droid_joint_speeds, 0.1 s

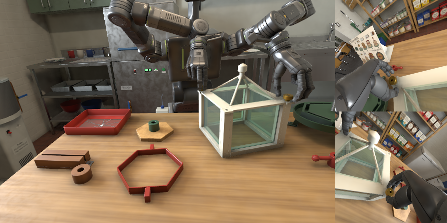R joints 137 20 -108 121 -98 81 -68, 439 -36 185, 0 0 -100, 98 -21 0, 18, tips 12 30 124, 24 62 125, 7 64 125, -10 43 56, -22 42 51. L joints 132 32 -120 92 79 -73 86, 612 192 185, -1 0 -100, -90 -44 1, 42, tips 15 -18 124, 24 -75 125, 6 -75 125, -10 -40 66, -21 -39 59. Torso joints 178. Base. Camera 1163 -196 399, -92 3 -39, 6 100 -7

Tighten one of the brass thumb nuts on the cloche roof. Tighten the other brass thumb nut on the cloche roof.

[0.00, 0.00, 0.00, 0.00, 0.00, 0.00, 0.00, 0.94, -0.020, -0.061, 0.010, 0.011, 0.030, 0.010, -0.002, 0.031, 0.010, 0.000, 0.000, 0.000, 0.000, 0.000, 0.000, 0.00, 0.00, 0.00, 0.00, 0.00, 0.00, 0.00, 0.37, 0.000, 0.000, 0.000, 0.000, 0.000, 0.000, 0.000, 0.000, 0.000, 0.000, 0.000, 0.000, 0.000, 0.000, 0.000, 0.000, 0.000, 0.000, 0.00]
